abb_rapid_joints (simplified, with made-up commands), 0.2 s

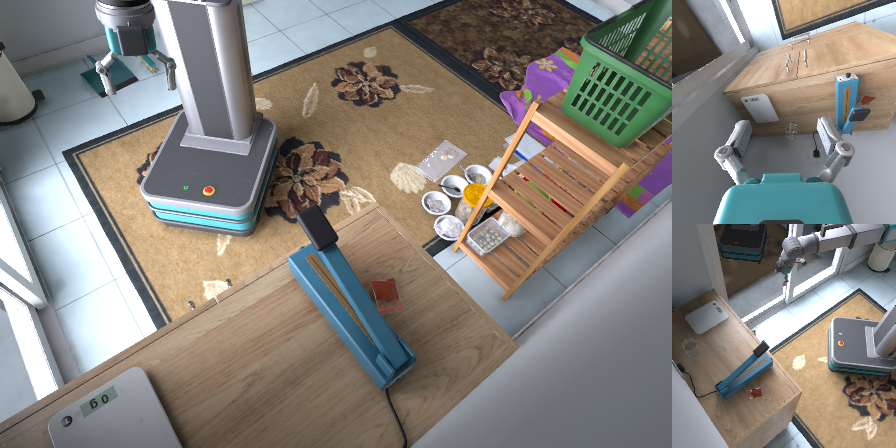R joints -27 133 138 -8 -81 -4, 760 327 415, 20 -5 -98, -50 85 -15, 70. Torso joints 949. Camera 1229 663 834, -56 -4 -83, -14 99 5
MoveAbsJ [-26.7,132.7,137.7,-7.9,-81.0,-3.8], v10, fine, tool0;
g_MoveTo 69.8;
Set_torso [948.8];

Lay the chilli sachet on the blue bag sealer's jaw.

MoveAbsJ [-29.6,142.9,147.9,-12.9,-75.5,-19.5], v300, fine, tool0;
